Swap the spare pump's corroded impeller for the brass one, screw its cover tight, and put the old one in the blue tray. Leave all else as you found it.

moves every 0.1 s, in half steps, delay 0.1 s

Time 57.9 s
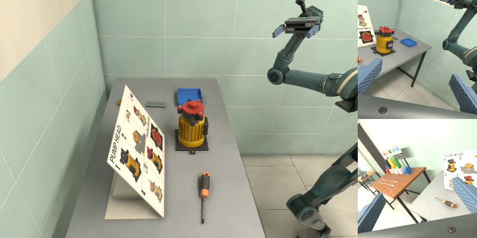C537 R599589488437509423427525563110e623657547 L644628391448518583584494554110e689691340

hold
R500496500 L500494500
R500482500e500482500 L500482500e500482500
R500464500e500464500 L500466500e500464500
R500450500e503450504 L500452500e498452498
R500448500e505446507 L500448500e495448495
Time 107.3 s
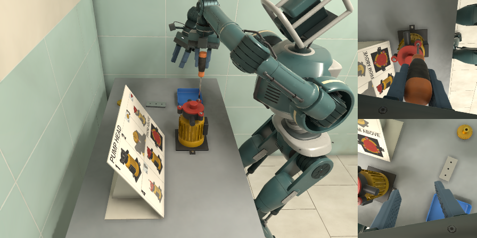C537 R501642533464591478447500585055e555619606 L525625494497600495589501455029e549583427

L498500502498624500500e487522493
L498500502498622500500
L500500502500622500500e491518489
L500500502500622502500e497506488
L500500500500622502500e497506488
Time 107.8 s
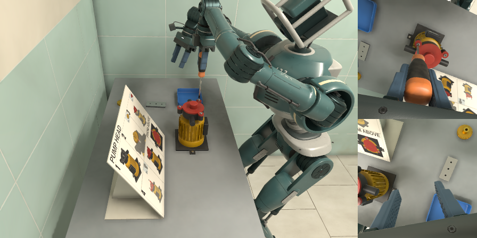C537 R501642533464591478447500585055e555619606 L525626495494600500509500400029e547588425

L502500500500622502500
L502502502500622500500
L500506502498614500500
L500512502498574502500
L500516500500528502500
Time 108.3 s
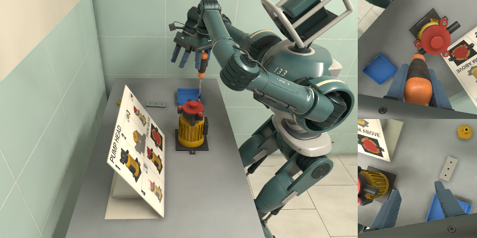C537 R501642533464591478447500585055e555619606 L525627495497600505418500443029e544593423

L500512500
L500510500500492500500
L498510500500458498500
L498510500500422498500e508482499
L498510500500404498500
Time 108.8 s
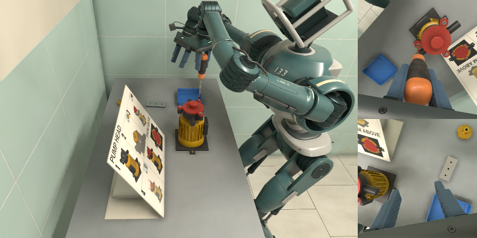C537 R501642533464591478447500585055e555619606 L525627495496600504432500426029e544593422

L500510500500398500500
L500510500500398498500
L498510500500398498500
L500510500500398498500
L500510500500398498500
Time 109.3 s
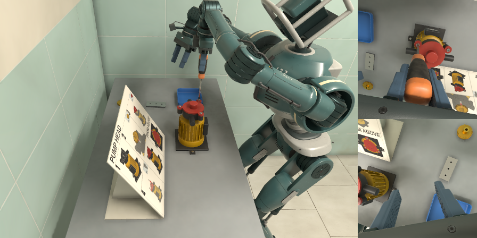C537 R501642533464591478447500585055e555619606 L525627495494600500508500400029e547588424

L500510500500398498500e513476509
L500510500500404498500
L500510500500438500500
L500510500500474500500
hold
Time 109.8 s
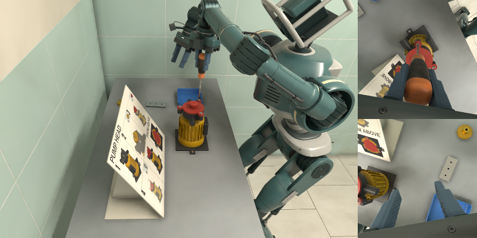C537 R501642533464591478447500585055e555619606 L525627494496600496572501430029e550583426

hold
L500506502
L500504502498500500500
L500500502
L500496500
L500490500
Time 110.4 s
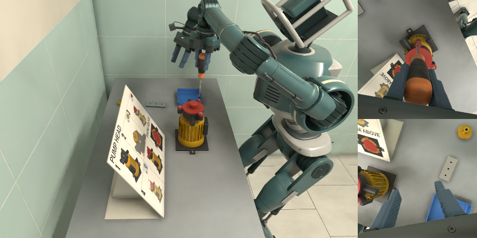C537 R501642533464591478447500585055e555619606 L525627495496600495572500431029e550582426

L498484500500504500500
L486488497500524500500
L472494494500550500500
L459498491500578500500
L451496488500596502500
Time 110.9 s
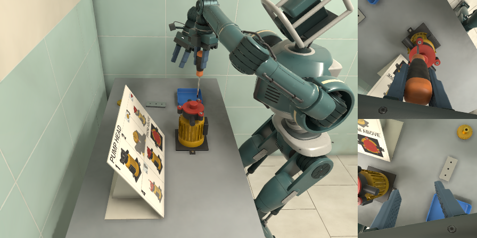C537 R501642533464591478447500585055e555619606 L521625494495600497552500415029e548585426

L449498482500602502500
L454502474500604502500e487522483
L458504467500606502500e490522475
L463506463500602502500e490524471
L470506468500588500500
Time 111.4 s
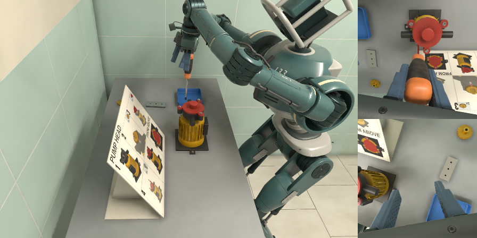C537 R501642533464591478447500585055e555619606 L509625487494600502462500407029e545592421

L478506474498568500500
L487504485498538502500
L494500496500514502500
hold
hold
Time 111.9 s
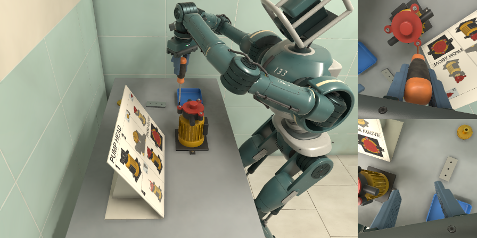C537 R501642533464591478447500585055e555619606 L505626483495600504428499430029e544594419

L504504498500500498500
L504510498
L504516498
L502518500500494500500
L500512500500470498500
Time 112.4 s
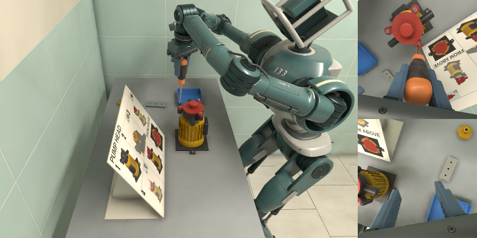C537 R501642533464591478447500585055e555619606 L505628483496600505428500431029e544595418

L498510500500442498500
L498510500500412498500
L500510500500390498500
L500510500500380498500
L500510500500378498500e507482511
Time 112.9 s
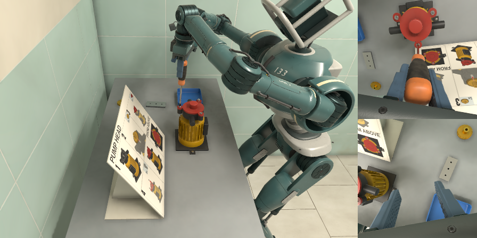C537 R501642533464591478447500585055e555619606 L505628482494600502480500402029e545593418

L500510498500378496500e507480513
L500510498500378498500
L500510498500376498500
L500510500500376498500
L502510500498378498500
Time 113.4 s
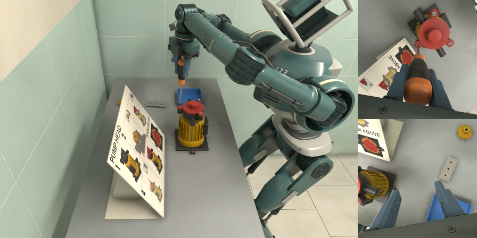C537 R501642533464591478447500585055e555619606 L505628482496600496585501448029e547587422

L502510500498378498500
L502510500500378496500
L502510500500378496500e509486511
L502508502498378498500
L502508502498378498500
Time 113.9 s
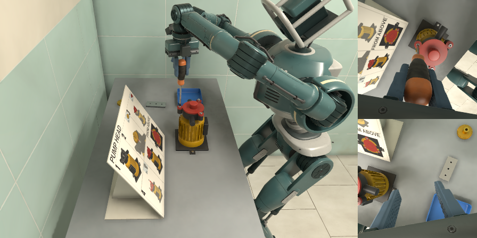C537 R501642533464591478447500585055e555619606 L506628482503600496585500553029e549583425

L502508502498378496500
L502508500500378496500
L502508502498378496500
L502508502498378496500
L502508502498378496500e516476501
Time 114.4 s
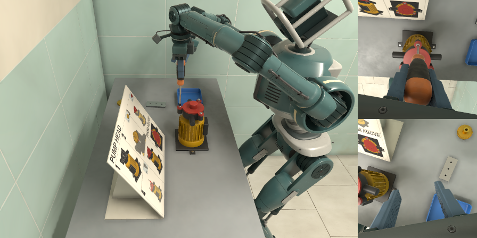C537 R501642533464591478447500585055e555619606 L506628482505600501502499600029e551580425

L502508502500380496500e520472502
L502508502500380496500e520474504
L500508504498378496500
L500508504498378496500
L500508502500378496500
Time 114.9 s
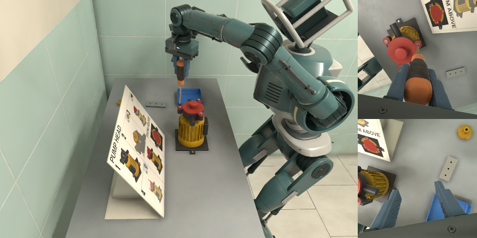C537 R501642533464591478447500585055e555619606 L506628482502600506407500537029e558572426

L500508502500378498500
L500508502500382496500
L500508502500398496500
L502508502500420498500e533474541
L502508502500454498500e529478538
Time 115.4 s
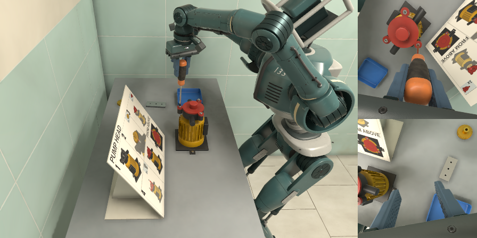C537 R501642533464591478447500585055e555619606 L505628482496600505419500441029e565565432

hold
L500508502500496498500
hold
hold
L500498500
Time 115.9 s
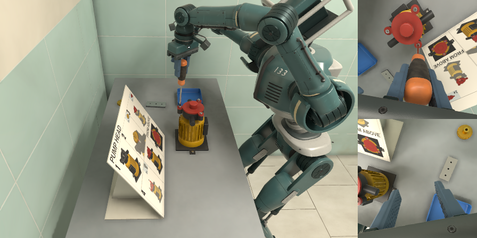C537 R501642533464591478447500585055e555619606 L505628482495600505428500430029e567564435

L500488500500510498500
L500486502500550500500
L502490502500594502500
L502496500500618500500
L502498498500622500500
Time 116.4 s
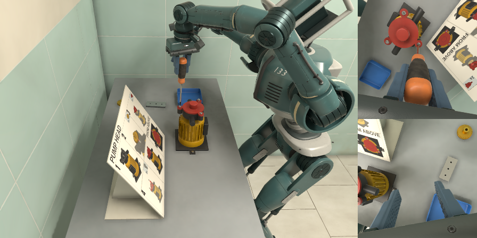C537 R501642533464591478447500585055e555619606 L505626483498600506405500470029e565566432

L502500500500622500500
L502500500502622502500e477524488
L502500500502622502500
L500500498500622502500
L500500498500622502500
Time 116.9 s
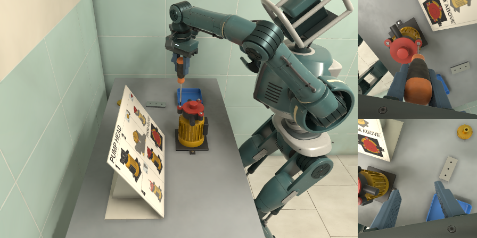C537 R501642533464591478447500585055e555619606 L506626482505600504440500580029e556574427

L500500498500622502500
L502500498500622502500
L500500498500622502500
L500500500500622500500e490514503
L498500500500622500500
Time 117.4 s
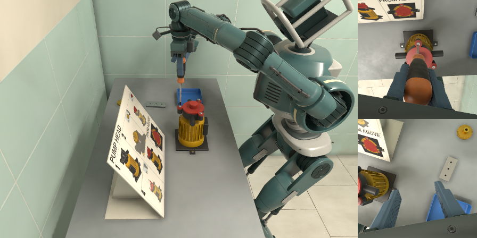C537 R501642533464591478447500585055e555619606 L506626482505600498535500594029e552579426

L498502498500622502500
L498502498500624502500
L500500498500624500500
L500498500500622500500
L498500500500622500500e495510490
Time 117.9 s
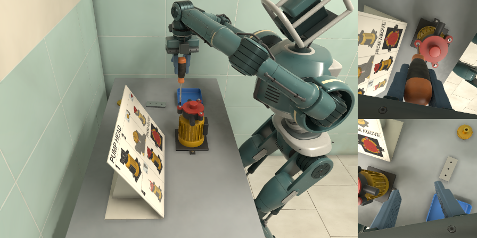C537 R501642533464591478447500585055e555619606 L506626482501600494600500508029e549583425

L498500500500622502500
L498500502500622502500
L498500502500622500500
L500500502500622500500
L500500502500622500500
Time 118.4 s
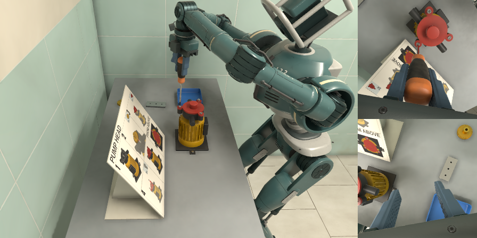C537 R501642533464591478447500585055e555619606 L505626482495600497551500414029e547587422

L500498502500624502500e495514488
L500500502500622502500
L502502502500622500500
L500506500500614500500
L500512500500572502500
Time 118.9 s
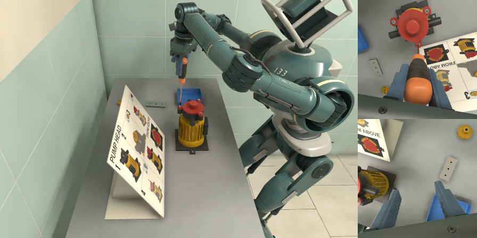C537 R501642533464591478447500585055e555619606 L505627482496600504437501422029e545593419

L500516500500520500500
L500512500500456500500
L500508500500406498500
L500508500500382498500e510476505
L500508500500376498500e509476511
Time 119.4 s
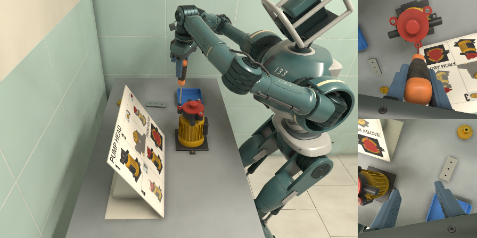C537 R501642533464591478447500585055e555619606 L505628482494600503466501406029e545593418

L500508500500374498500e507482513
L500508498500374498500e507484515
L500508498500376498500e507484515
L500508498500376498500e505486516
L500508500498374496500e509486517
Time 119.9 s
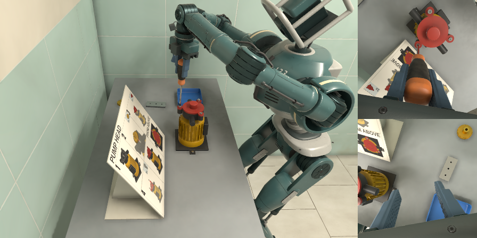C537 R501642533464591478447500585055e555619606 L505628482495600497570501428029e547588421

L502508500498374498500
L502508500498376498500
L502508500500376498500
L502508500500376498500
L502508500498376498500
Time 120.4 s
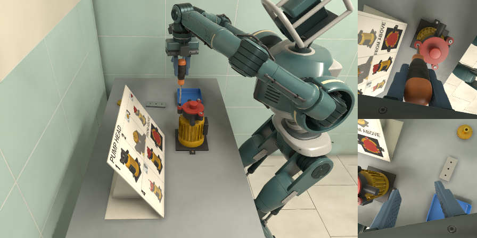C537 R501642533464591478447500585055e555619606 L506628482502600496591500542029e549583425

L502508502498374496500e509486509
L502508502498374496500e514482505
L502508502498376498500
L502508502498376498500
L502508502500374498500
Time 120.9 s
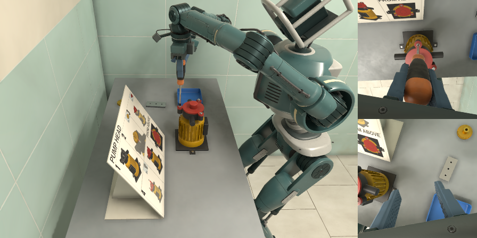C537 R501642533464591478447500585055e555619606 L506628482505600500513500599029e552579426

L500508502500374496500
L500508502500376496500
L500508504500376496500e523472508
L500508502498376498500
L500508502498376498500
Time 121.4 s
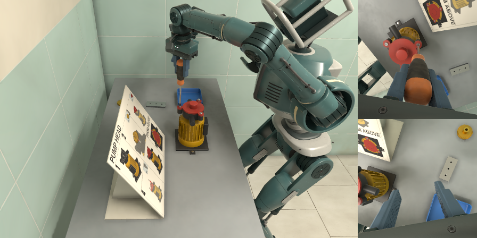C537 R501642533464591478447500585055e555619606 L506628482502600506411499545029e558572427

L498508502500374496500
L498510500500374496500
L500510502500376498500
L500510502498384498500e533476539
L498510500500424498500e522484532
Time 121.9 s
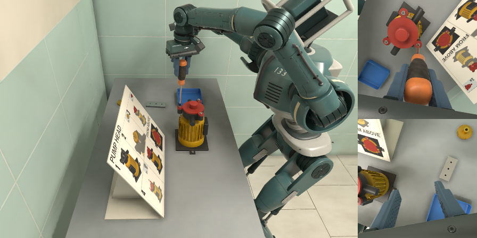C537 R501642533464591478447500585055e555619606 L505628482496600506414500449029e564566431

hold
L500510500
hold
L500508502
L500500502
L500492502500506498500
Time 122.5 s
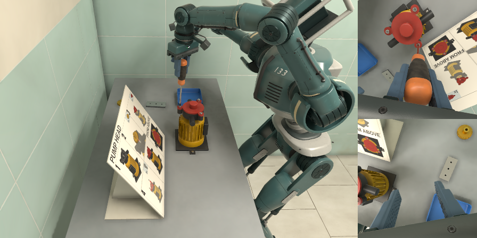C537 R501642533464591478447500585055e555619606 L505628482496600505428500431029e567564435

L502488500500548500500
L502490500500594500500
L500496500500616500500
L500498500500622500500
L502500500502622502500
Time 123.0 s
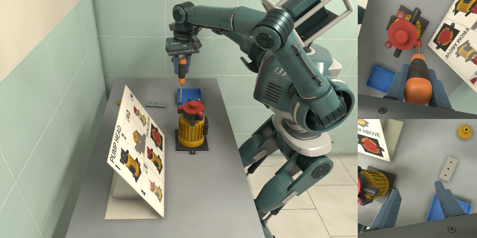C537 R501642533464591478447500585055e555619606 L505626483499600506402501480029e563567430

L502500498502622502500
L502500498500622502500e478524494
L502500500500622502500
L502500500500622502500
L500500498500622500500
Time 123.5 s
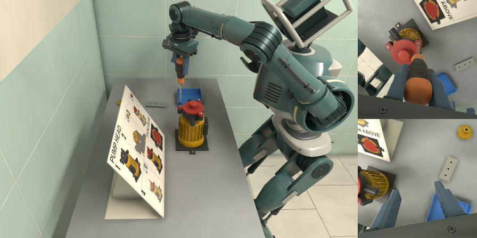C537 R501642533464591478447500585055e555619606 L506626482505600504440500580029e556574427

L500500498500622500500
L500500498500624502500e488516503
L500500498500624502500
L500500498500622502500
L498500500500622500500
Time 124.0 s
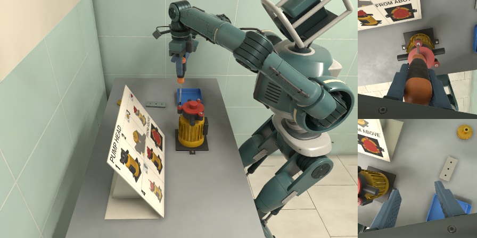C537 R501642533464591478447500585055e555619606 L506626482505600497546500589029e552580427

L498500500500622500500
L498500500500622500500e495510492
L498500498502622502500
L498500500502622502500
L498500500500622500500
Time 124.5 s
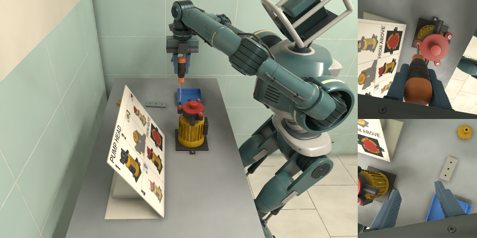C537 R501642533464591478447500585055e555619606 L505626482499600495599500486029e549584424

L500500502498624500500
L500500502500624502500e495510486
L500500500500622502500
L500498500500622500500
L500500502500622500500
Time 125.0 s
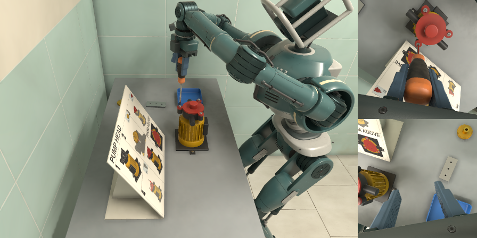C537 R501642533464591478447500585055e555619606 L505626482494600499530500405029e547588420

L500502502500622502500
L500502502500622502500
L500504502500614500500
L500512502500574500500
L500518500500520502500
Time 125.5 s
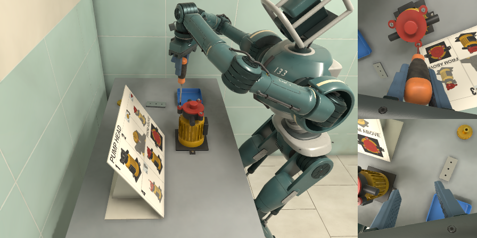C537 R501642533464591478447500585055e555619606 L505627483496600505432501427029e544594418

L500512498500454500500
L500510500500404498500e508482501
L498510500500382496500
L500510500498376498500
L500510500500376498500
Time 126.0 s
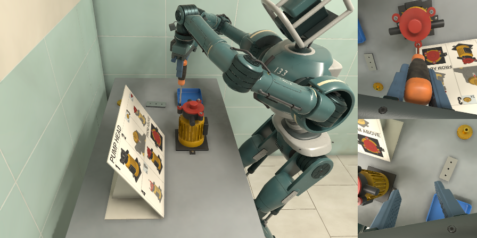C537 R501642533464591478447500585055e555619606 L505628482494600502487501401029e546590419

L500510498500376498500
L500510498500376496500
L500510500500374496500
L502510500500374498500e509482517
L502510500500376498500
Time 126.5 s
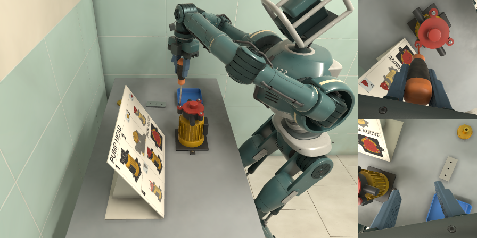C537 R501642533464591478447500585055e555619606 L505628482497600496584500446029e548586423

L502510500500376498500
L502510500498374498500
L502510502498374498500
L502510502500376498500
L502510502500376498500e510484505
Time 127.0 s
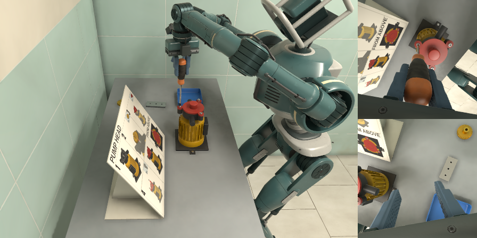C537 R501642533464591478447500585055e555619606 L506628482503600495585500552029e550583426

L500510502500374498500e512482503
L500510502500374496500e510484503
L500510502500376498500
L500510502498376498500
L500510502498374498500
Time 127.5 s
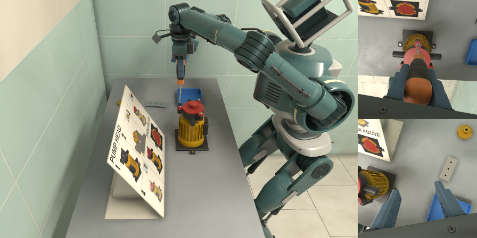C537 R501642533464591478447500585055e555619606 L506628482506600501502499600029e553578426

L500510502500374496500
L500510502500376496500
L500510502498376496500e525472512
L500510502498374496500e529468518
L500510502498374498500
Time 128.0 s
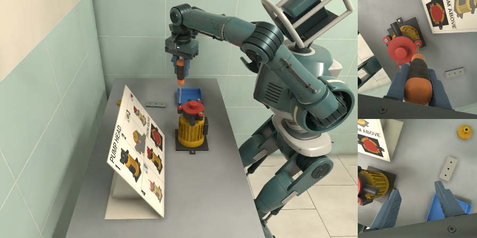C537 R501642533464591478447500585055e555619606 L506627482503600506411499545029e558572426

L498512502500374498500
L498512500500376496500
L498512500500384496500e529478536
L500512500500424498500e522486530
Le509496515
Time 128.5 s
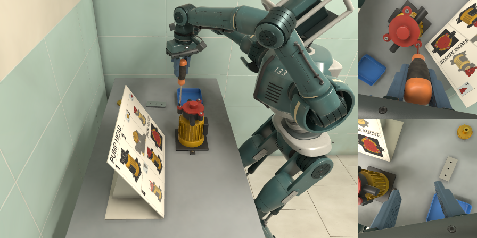C537 R501642533464591478447500585055e555619606 L505627482496600506420500441029e566565433

hold
L500512502500498498500
hold
L500510502
L500502500
